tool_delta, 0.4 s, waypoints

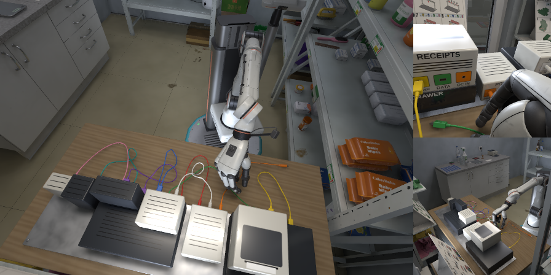R 174 742 288, 33 89 -33, -72 1 -70, 3, tips 21 49 177, 22 85 178, 9 62 105, -14 57 94, -31 56 85. Base. Camera 810, 5 82 57, 100 -5 0

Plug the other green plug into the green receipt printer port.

R514504520501501496501t500500500i500500500m500500500r500500500l500500500
